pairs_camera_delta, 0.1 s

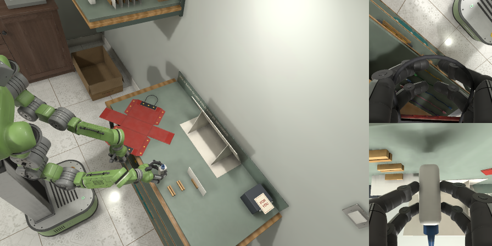R -123 254 1285, 66 2 75, -48 -76 43, 25, tips 18 -21 146, 18 19 145, -18 21 146, -18 -20 146. L -380 206 1419, -13 54 83, -94 -33 7, 12, tips 18 18 144, 18 -10 142, -18 -10 140, -18 13 141. Base. Camera 2108, 15 -57 -81

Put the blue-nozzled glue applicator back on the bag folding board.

R: position x=+0 y=+0 z=+0 grip=-14 thumb thumb_x=+0 thumb_y=+11 thumb_z=-4 index index_x=+0 index_y=-16 index_z=-6 middle middle_x=+0 middle_y=-18 middle_z=-7 ring ring_x=+0 ring_y=+18 ring_z=-7 | L: position x=-1 y=+1 z=+2 rotation rx=-0.1 ry=+0.0 rz=+0.1 grip=+3 thumb thumb_x=+0 thumb_y=+2 thumb_z=+0 index index_x=+0 index_y=-2 index_z=+0 middle middle_x=+0 middle_y=-1 middle_z=+0 ring ring_x=+0 ring_y=+2 ring_z=+0 | base forward=+0 left=+0 turn_left=+0.0
